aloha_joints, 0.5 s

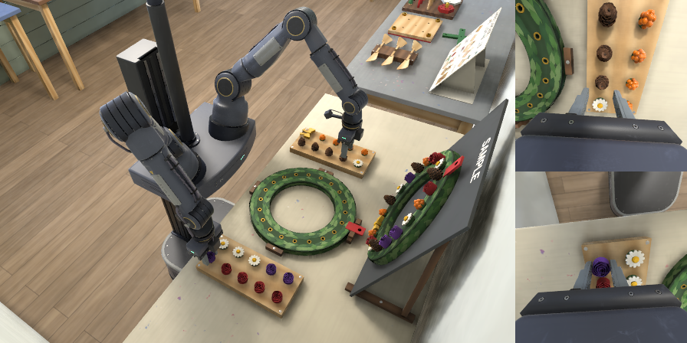R joints 22 21 -6 126 -34 27 3, 323 -346 62, 0 0 -100, 1 100 0, 33. L joints 4 41 -5 91 -23 48 7, 510 273 85, 0 0 -100, 1 100 0, 45. Torso joints 532. Base. Camera 825 -769 1105, -39 56 -73, 85 53 -5
[0.066, 0.708, -0.090, 1.594, -0.397, 0.834, 0.125, 0.41, 0.390, 0.374, -0.105, 2.194, -0.601, 0.479, 0.050, 0.30, 0.532, 0.000, 0.000, 0.000]

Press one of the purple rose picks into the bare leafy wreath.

[0.056, 0.672, -0.090, 1.602, -0.390, 0.865, 0.129, 0.41, 0.178, 0.338, 0.001, 2.100, -0.535, 0.710, 0.244, 0.19, 0.532, 0.000, 0.000, 0.000]
